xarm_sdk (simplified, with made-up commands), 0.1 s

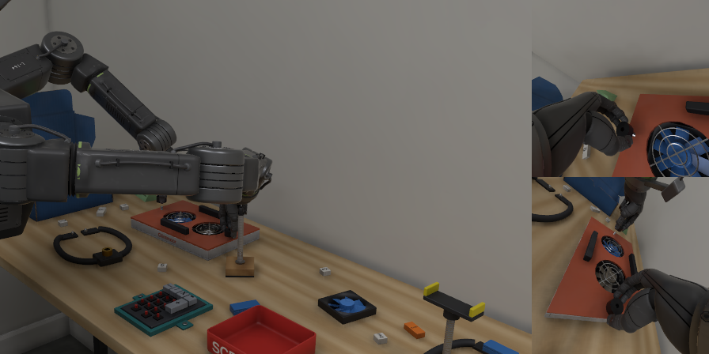R 591 -28 43, 0 -1 -100, 26 96 -1, 26, tips 12 20 105, 20 58 105, 5 58 106, -9 36 47, -18 35 43. L 544 205 63, 0 0 -100, -44 -90 0, 19, tips 12 -23 104, 20 -54 105, 6 -55 105, -9 -36 47, -18 -35 43. Base. Camera -202 -1167 629, 59 75 -31, 79 -61 3
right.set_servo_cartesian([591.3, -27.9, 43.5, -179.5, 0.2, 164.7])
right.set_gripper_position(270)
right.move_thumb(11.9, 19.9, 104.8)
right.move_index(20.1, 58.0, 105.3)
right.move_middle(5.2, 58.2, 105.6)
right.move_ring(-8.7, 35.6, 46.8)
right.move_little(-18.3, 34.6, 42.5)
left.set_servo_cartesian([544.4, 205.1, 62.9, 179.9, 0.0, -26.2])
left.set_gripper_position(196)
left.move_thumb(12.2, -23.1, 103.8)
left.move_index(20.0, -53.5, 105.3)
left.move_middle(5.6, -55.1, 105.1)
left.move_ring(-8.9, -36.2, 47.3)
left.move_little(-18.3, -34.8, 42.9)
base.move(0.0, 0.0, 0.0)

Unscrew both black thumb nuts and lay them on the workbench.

right.set_servo_cartesian([590.7, -27.4, 44.6, -179.5, 0.2, 143.2])
right.set_gripper_position(322)
right.move_thumb(12.1, 17.2, 104.8)
right.move_index(20.1, 59.9, 105.2)
right.move_middle(5.2, 61.0, 105.6)
right.move_ring(-9.0, 35.0, 47.4)
right.move_little(-18.0, 34.6, 42.5)
left.set_servo_cartesian([544.3, 204.9, 63.1, 180.0, 0.1, -26.2])
left.set_gripper_position(35)
left.move_thumb(13.3, -36.4, 99.9)
left.move_index(19.1, -46.5, 102.9)
left.move_middle(4.6, -48.3, 102.3)
left.move_ring(-9.1, -36.4, 47.2)
left.move_little(-18.0, -34.8, 42.9)
base.move(0.1, 0.0, 0.0)
